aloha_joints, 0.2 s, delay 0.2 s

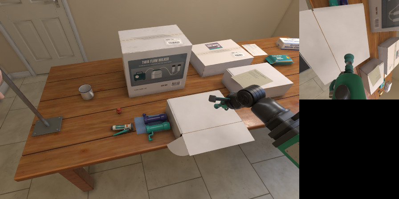R joints -14 93 6 3 0 -62 -76, 623 138 266, 51 12 -85, 86 -3 51, 40. Torso joints 661. Camera 231 538 831, 66 -14 -74, -22 -98 -1
[-0.238, 1.630, 0.006, 0.003, -0.008, -1.076, -1.332, 1.00, 0.661]

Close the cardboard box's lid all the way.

[-0.236, 1.645, 0.006, 0.003, -0.005, -1.005, -1.333, 1.00, 0.661]
